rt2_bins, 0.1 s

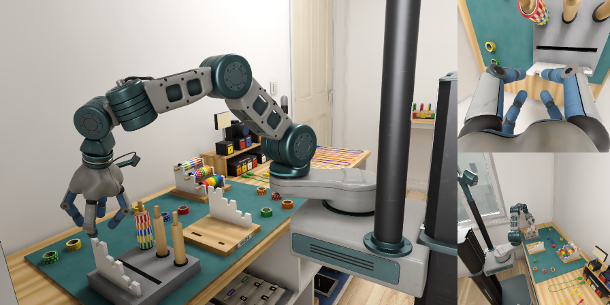R 489 478 974, 34 0 -94, -67 70 -24, 47, tips 0 -33 157, 33 0 157, 0 33 157, -33 0 158. Base. Camera -181 799 1294, 61 -75 -26, -78 -62 -7

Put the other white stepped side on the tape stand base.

0 128 128 122 128 128 128 196 128 133 126 121 128 125 128 121 125 136 128 125 128 128 128
